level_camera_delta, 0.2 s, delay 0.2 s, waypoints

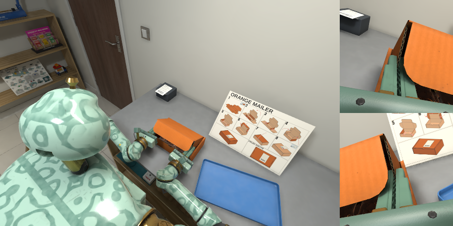R 128 721 464, 63 8 77, 77 8 -63, 2. L -53 721 599, 55 7 83, 83 -8 -54, 2. Base. Camera 1657, 2 71 70, 100 -2 0

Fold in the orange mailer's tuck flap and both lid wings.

R500510498508501495498 L496512498507499495498 B500500500
